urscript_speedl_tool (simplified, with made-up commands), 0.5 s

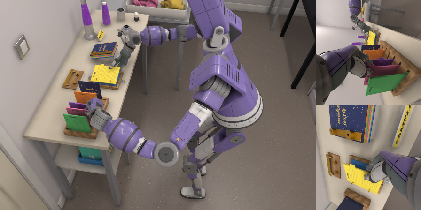R -252 1105 1202, -62 26 -74, -4 93 37, 0, tips 16 38 124, 22 54 126, 4 51 126, -12 49 121. L -309 1012 805, -71 66 25, -25 9 -96, 0, tips 16 -39 124, 28 -52 125, 5 -53 125, -10 -41 57. Base. Camera 2012, 1 77 64, 100 -2 0

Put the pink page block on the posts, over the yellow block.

right: speedl(in_tool([-0.001, 0.003, -0.016, -0.24, 0.00, 0.00]), a=5)
right: rq_move(218)
right: set_thumb([-0.001, -0.023, 0.003])
right: set_index([0.001, 0.022, 0.001])
right: set_middle([0.000, 0.020, 0.001])
right: set_ring([0.000, 0.021, 0.001])
left: speedl(in_tool([-0.127, -0.017, -0.124, 0.00, 0.00, 0.00]), a=5)
left: rq_move(255)
left: set_thumb([0.000, 0.000, 0.000])
left: set_index([0.000, 0.002, -0.001])
left: set_middle([0.000, 0.000, 0.000])
left: set_ring([0.000, -0.002, -0.002])
set_base([0.000, 0.000, 0.000])
